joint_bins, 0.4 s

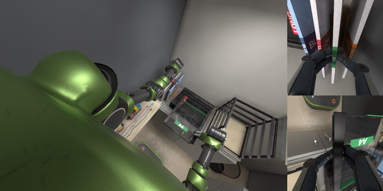R joints -7 0 102 -16 -96 -90, 482 -145 152, 6 41 -91, -13 91 40, 0, tips 0 -5 143, 12 10 145, -12 8 145. L joints 6 46 48 -34 -80 -86, 772 342 247, 25 -9 -96, -4 99 -10, 4, tips 0 10 144, 12 -11 145, -12 -11 146. Torso joints 781. Base. Camera 87 50 974, 39 38 -84, 70 -72 0

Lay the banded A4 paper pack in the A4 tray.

128 128 128 128 128 128 0 128 128 128 128 128 128 128 128 128 128 128 143 129 116 120 0 128 128 129 128 128 128 128 128 128 128 128 128 128
